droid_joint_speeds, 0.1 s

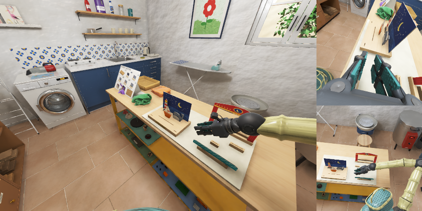R joints 122 33 59 124 106 18 1, 603 124 141, 13 74 -66, 99 -17 0, 22. Torso joints 505. Base. Camera 121 53 574, 67 50 -54, 60 -80 0

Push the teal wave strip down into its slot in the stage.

[-0.03, 0.42, -0.14, 0.27, -0.10, 0.03, -0.20, 0.80, 0.003, 0.000, 0.000, 0.00]
